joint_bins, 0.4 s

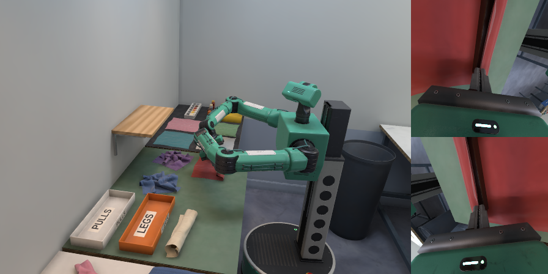R joints 95 36 -98 104 119 -91 -16, 476 -123 849, -45 7 -89, 88 -11 -45, 2. L joints 93 19 -95 92 117 -97 -24, 496 24 848, -45 5 -89, -89 12 45, 2. Torso joints 487. Base. Camera 522 1705 1754, 3 -92 -39, -100 -5 5

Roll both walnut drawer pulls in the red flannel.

122 124 129 110 140 118 117 8 122 121 128 107 138 115 117 8 128 128 128 128
